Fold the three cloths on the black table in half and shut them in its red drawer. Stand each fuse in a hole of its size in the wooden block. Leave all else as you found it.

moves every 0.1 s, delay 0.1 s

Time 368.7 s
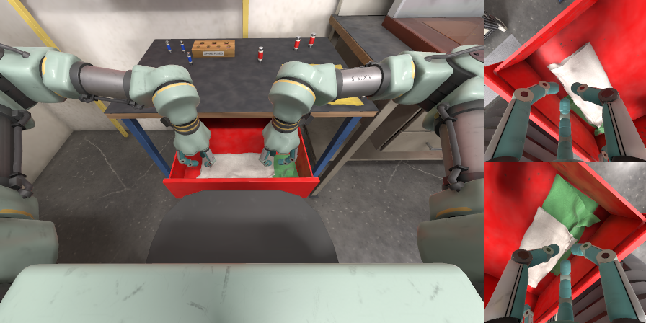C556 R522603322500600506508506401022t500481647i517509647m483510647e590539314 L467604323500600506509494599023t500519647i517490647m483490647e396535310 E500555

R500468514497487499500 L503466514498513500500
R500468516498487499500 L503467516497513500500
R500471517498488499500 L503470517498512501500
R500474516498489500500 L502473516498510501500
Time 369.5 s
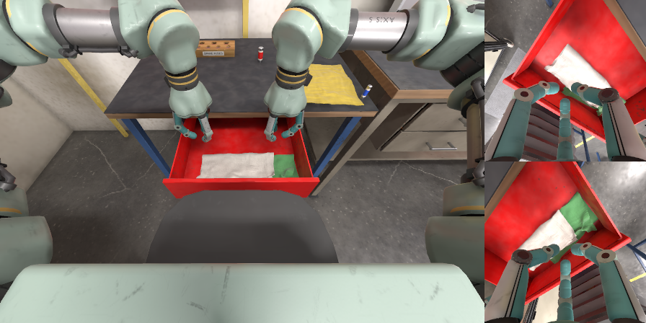C556 R523586332500600500533500405022t500481647i517509647m483510647e588526312 L469586332500600500533499594023t500519647i517490647m483490647e400522309 E500555

R499498500
hold
hold
hold
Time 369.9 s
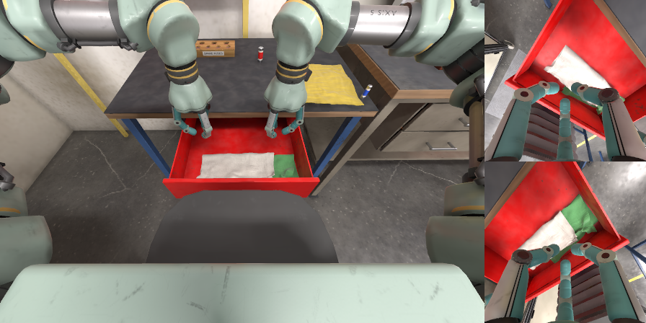C556 R523584333500600500534500406022t500481647i517509647m483510647e588525312 L469584333500600500535500594023t500519647i517490647m483490647e400521309 E500555

B500494500
B500483500
B501470500
B501459500
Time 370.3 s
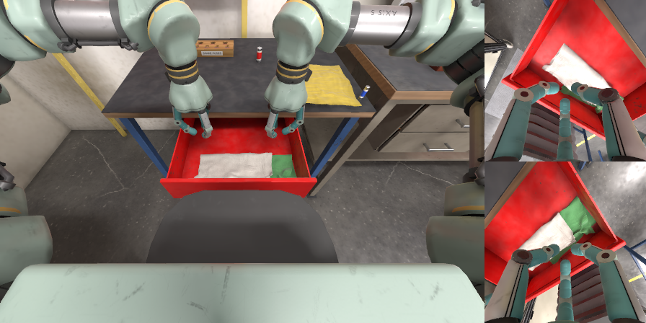C556 R523584333501600501534500406022t500481647i517509647m483510647e590525312 L470584333501600500535499594023t500519647i517490647m483490647e402521309 E500555

L503500499 B501449500
B501442500
B502437500
B501436500
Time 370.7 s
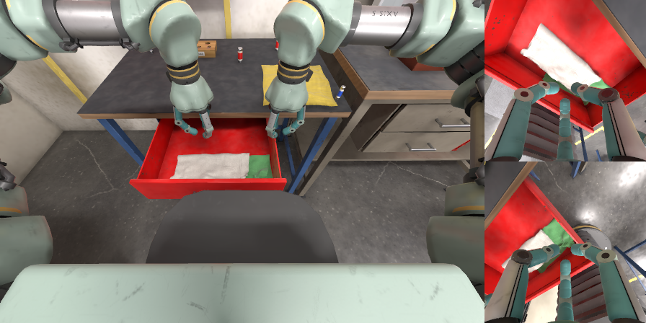C556 R527585333500600501534501406022t500481647i517509647m483510647e590526312 L474585333500600501535499594023t500519647i517490647m483490647e403522310 E500555

B501435501
B502437500
B502441500
B501449500
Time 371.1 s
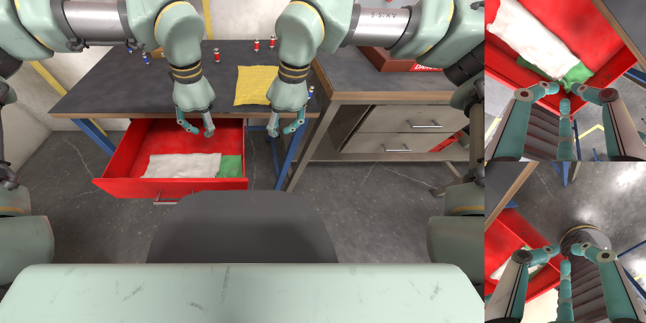C555 R529583339500600500534500406022t500481647i517509647m483510647e592525318 L476583339500600500534500594023t500519647i517490647m483490647e406520315 E500555

B501458500
B501469500
B500481500
hold
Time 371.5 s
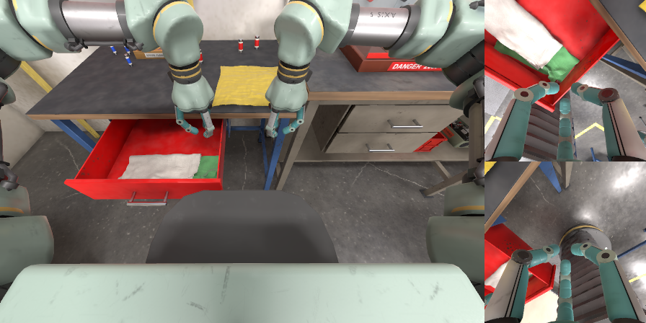C555 R525585337500600501534501406022t500481647i517509647m483510647e590526316 L471585337500600500535500594023t500519647i517490647m483490647e403522314 E500555

hold
hold
hold
hold
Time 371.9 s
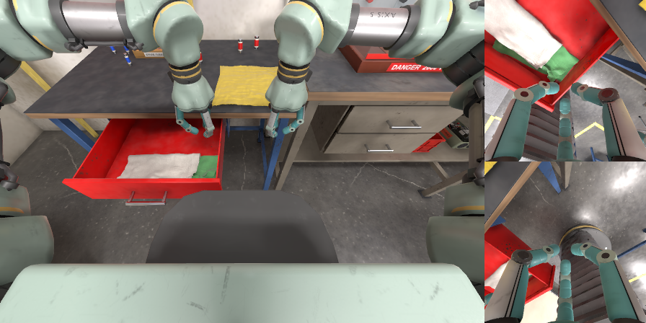C556 R524584336501600501534500406022t500481647i517509647m483510647e591525315 L470584336501600500535499594023t500519647i517490647m483490647e404521314 E500555

hold
hold
hold
Rt500499500m499500500 Lt500501500m499500500
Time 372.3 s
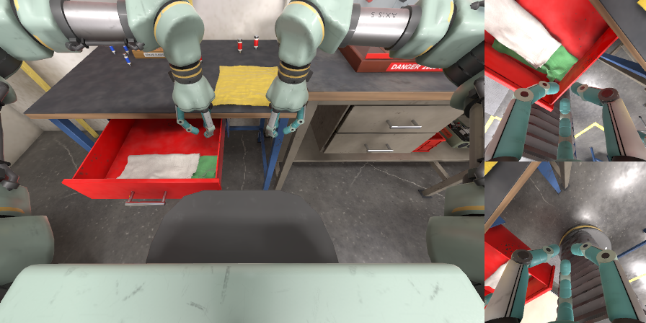C556 R524584336500600500533500406022t500481647i517509647m483510647e590525314 L470584336500600500535500594023t500519647i517490647m483490647e404521314 E500555

R500497501500497500500t500491500i507505500m492504500 L500497501t500509500i507496500m493496500
R500494503500493500500 L501494503500501500500
R500491507500488500500 L502491507
R500488510500484500500 L503488510500502500500t500502500
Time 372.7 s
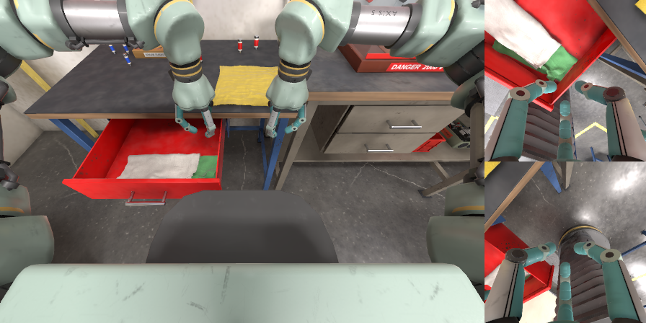C556 R524583337500600500537500407036t500473647i522513647m477513647e591525314 L471583337500600500536500593036t500527647i522487646m478487647e404520314 E500555

R500487514500480500500 L503487513
R500486517500477500500i501500500 L503486516500502500500
R500486519500475500500 L504487519500502500500
R500488521500474500500 L504487521500503500500
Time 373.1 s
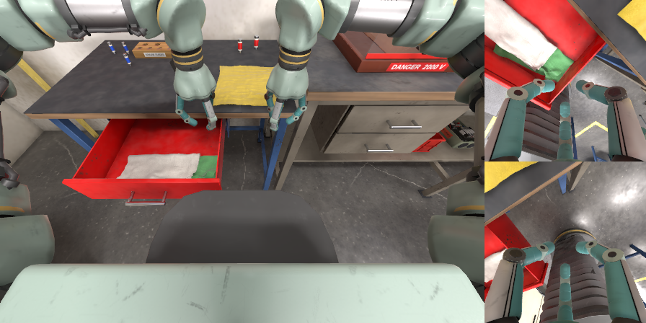C556 R524579341500600500557500418040t500472647i524514647m476514647e589522314 L471579342500600500538500593039t500528647i524486647m476486647e406518314 E500555

R501489522500474500500 L504489522
R501490523500474500500 L505491523500503500500
R501492523500474500500 L505493524
R501493524501474500500 L505494525501503500500
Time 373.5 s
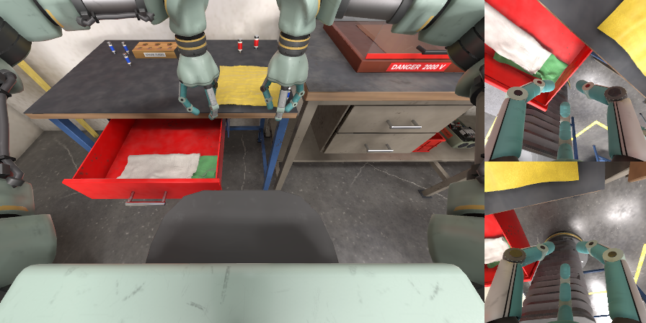C556 R524576349500600500578500437040t500472647i524514647m476514647e586519314 L473576349500600500540500592039t500528647i524486647m476486647e410516315 E500555

R502495525501474500500 L505495525
R502496526501474500500 L505496526501503500500
R502498527500475500500 L505498528500503500500
R502499529500475500500 L505499530500503500500
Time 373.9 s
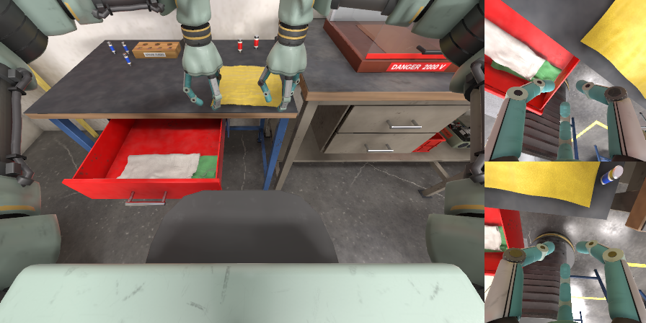C556 R525575357500600500592500462040t500472647i524514647m476514647e582517315 L475575358500600500543500590039t500528647i524486647m476486647e416516317 E500555

R502501530500474500500 L505501531500503500500
R503502532500474500500 L505502533501504500500
R503504533501474500500 L506504535501504500500
R504505534501475500500 L506505536501504500500
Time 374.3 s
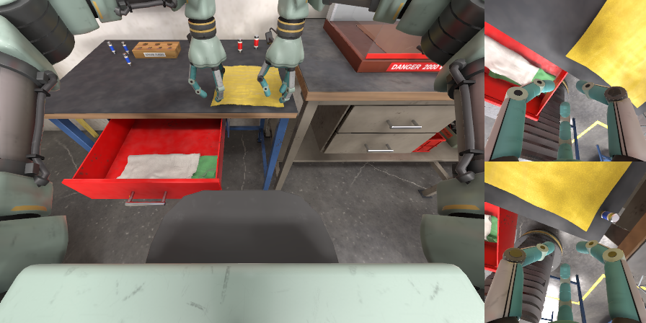C556 R526576367500600499599500489040t500472647i524514647m476514647e576517317 L476576368500600499546500589039t500528647i524486647m476486647e424517319 E500555

R503506533501476500500 L506506536501503500500
R503506531501478500500 L506506534500503501500
R503506526501481500500 L505505528
R502504520501485500500 L504504521501502500500
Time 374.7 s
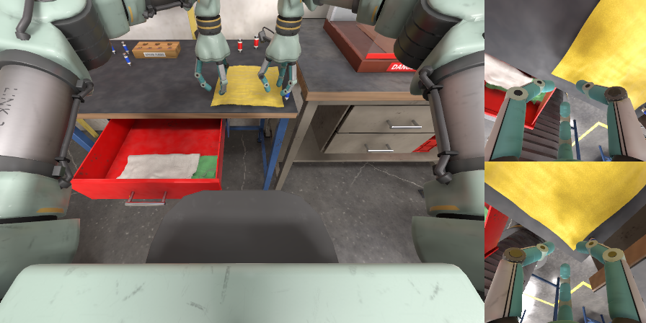C556 R527578378500600500599500515040t500472647i524514647m476514647e569520320 L478578380500600499549501587039t500528647i524486647m476486647e435520322 E500555

R502502511 L502502512
hold
R500499500
hold
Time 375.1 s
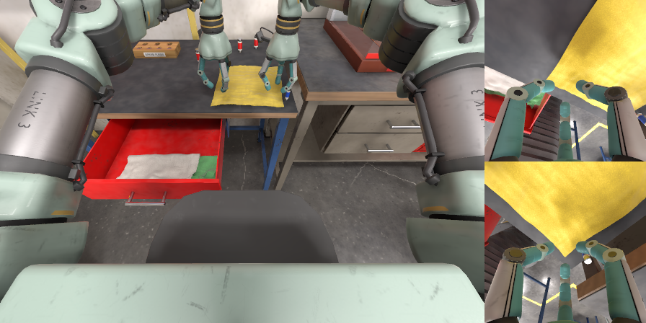C556 R527579382500600500597500525040t500472647i524514647m476514647e564521321 L479579384500600500551500586039t500528647i524486647m476486647e442523323 E500555

hold
R500499499500500500500
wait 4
R500503498 L500503498
R500508498 L500507498
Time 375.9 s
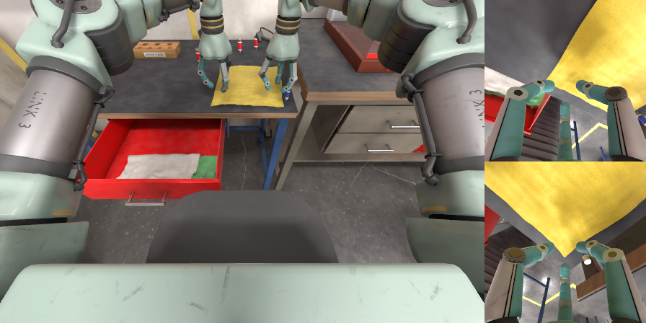C556 R527579382500600500597500525040t500472647i524514647m476514647e564522321 L479579384500600500551500586039t500528647i524486647m476486647e442523323 E500555

R501515498 L500515498
R501520498 L500520499
R501523497 L500523500
R501524497 L500524500
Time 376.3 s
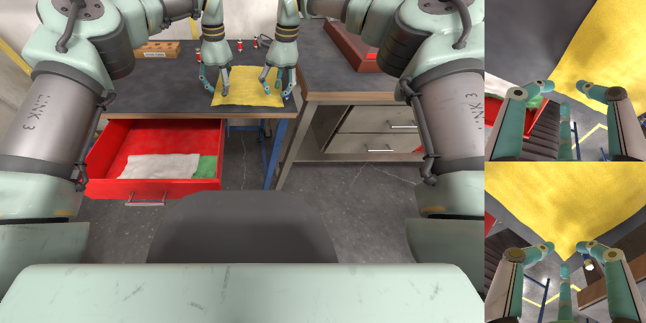C556 R528584382500600500597500525040t500472647i524514647m476514647e565524322 L479584385500600500551500586039t500528647i524486647m476486647e442525324 E500555

R501521498 L500521499
R501517498 L499516499
R501510498 L499510499
L499504499500500501500
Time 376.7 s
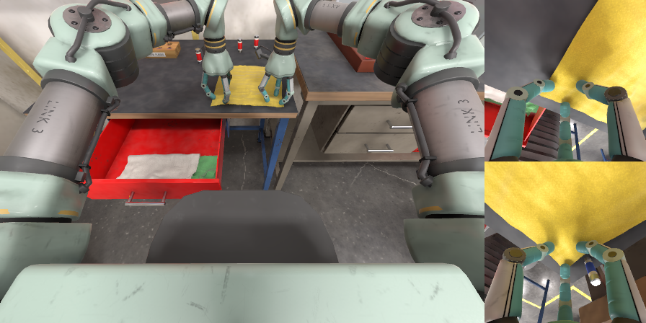C556 R528591382500600500597500525040t500472647i524514647m476514647e567528322 L480591385500600500551500586039t500528647i524486647m476486647e441529325 E500555

hold
hold
hold
hold
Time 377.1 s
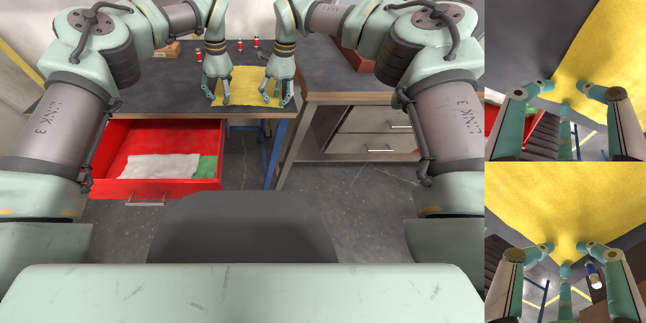C556 R528592382500600500597500525040t500472647i524514647m476514647e567529323 L479592385499600500551500586039t500528647i524486647m476486647e441530325 E500555

hold
hold
R501498498
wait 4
L500500498
R500501498 L500501498
R500503498 L500503498
